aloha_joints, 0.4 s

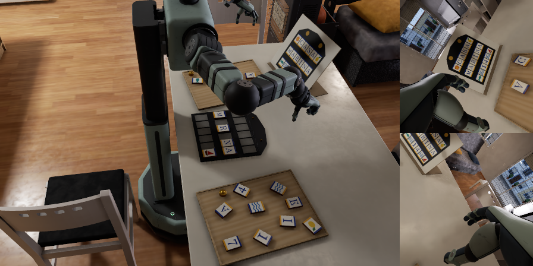R joints 151 78 21 128 42 12 -69, 427 -303 268, 0 0 -100, 94 34 0, 66, tips 13 0 105, 20 79 105, 5 79 105, -8 34 56. L joints 155 32 -43 132 -30 7 -67, 365 368 263, -1 0 -100, -97 26 1, 67, tips 13 1 104, 20 -79 105, 5 -79 105, -8 -34 55. Torso joints 823. Base. Camera -72 -1183 1170, 9 68 -73, 99 -13 0
[2.708, 0.556, -0.754, 2.311, -0.525, 0.114, -1.164, 0.83, 0.013, 0.001, 0.104, 0.020, -0.079, 0.105, 0.005, -0.079, 0.105, -0.008, -0.034, 0.055, 2.628, 1.354, 0.370, 2.238, 0.740, 0.206, -1.196, 0.82, 0.013, 0.000, 0.105, 0.020, 0.079, 0.105, 0.005, 0.079, 0.105, -0.008, 0.034, 0.056, 0.823, 0.000, 0.000, 0.000]

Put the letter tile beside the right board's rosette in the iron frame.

[2.707, 0.564, -0.760, 2.301, -0.529, 0.106, -1.168, 0.83, 0.013, 0.001, 0.104, 0.020, -0.079, 0.105, 0.005, -0.079, 0.105, -0.008, -0.034, 0.055, 2.622, 1.340, 0.374, 2.246, 0.736, 0.212, -1.182, 0.83, 0.013, 0.000, 0.105, 0.020, 0.080, 0.105, 0.005, 0.079, 0.105, -0.008, 0.034, 0.056, 0.823, 0.002, -0.080, 0.000]
